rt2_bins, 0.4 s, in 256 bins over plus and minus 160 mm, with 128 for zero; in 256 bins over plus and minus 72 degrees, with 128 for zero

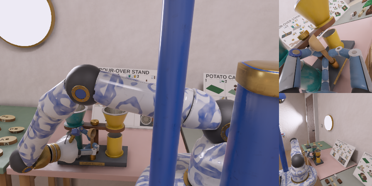R 316 365 82, 74 -65 -15, -43 -29 -86, 16, tips 0 -17 132, 15 8 133, -13 7 131. Base. Camera -491 204 537, 95 1 -30, 2 -100 5

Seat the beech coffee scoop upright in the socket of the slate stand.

0 128 128 129 128 128 126 218 128 125 128 132 130 129 126 128 128 128 128 128
